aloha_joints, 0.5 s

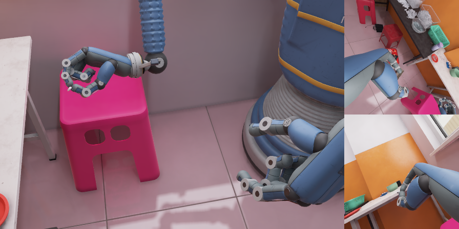R joints 100 56 29 99 -18 88 21, 784 -649 727, 97 -8 -22, 4 -86 51, 0, tips 31 63 176, 33 87 179, 11 72 101, -19 69 90. L joints 121 18 51 65 -30 -46 68, 852 -14 955, -17 -83 -53, -79 -21 57, 44, tips 26 -27 197, 26 -123 198, 11 -70 120, -19 -65 106. Torso joints 19. Camera 1289 95 1573, -53 -37 -76, -56 83 -1
[2.119, 0.319, 0.894, 1.132, -0.517, -0.796, 1.184, 0.29, 0.026, -0.027, 0.197, 0.026, -0.123, 0.198, 0.011, -0.070, 0.120, -0.019, -0.065, 0.106, 1.751, 0.979, 0.505, 1.725, -0.308, 1.541, 0.364, 0.00, 0.031, 0.063, 0.176, 0.033, 0.087, 0.179, 0.011, 0.072, 0.101, -0.019, 0.069, 0.090, 0.019]

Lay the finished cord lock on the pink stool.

[2.120, 0.319, 0.896, 1.129, -0.516, -0.801, 1.183, 0.29, 0.026, -0.027, 0.197, 0.026, -0.123, 0.198, 0.011, -0.071, 0.120, -0.019, -0.065, 0.106, 1.557, 0.876, 0.545, 1.543, -0.019, 1.704, 0.185, 0.00, 0.030, 0.068, 0.173, 0.034, 0.081, 0.176, 0.011, 0.072, 0.101, -0.019, 0.069, 0.090, 0.016]
